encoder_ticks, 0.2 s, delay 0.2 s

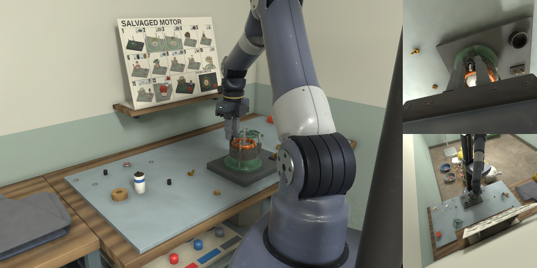R joints 49 42 78 0 60 -29, 392 -374 122, 1 0 -100, -33 -94 0, 21. Torso joints 534. Base. Camera -30 577 514, 46 -82 -35, -87 -49 0
2601,2527,2934,2052,2728,1715,21,534,0,0,2048

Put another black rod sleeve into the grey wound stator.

2569,2457,2915,2051,2815,1802,21,534,0,0,2048
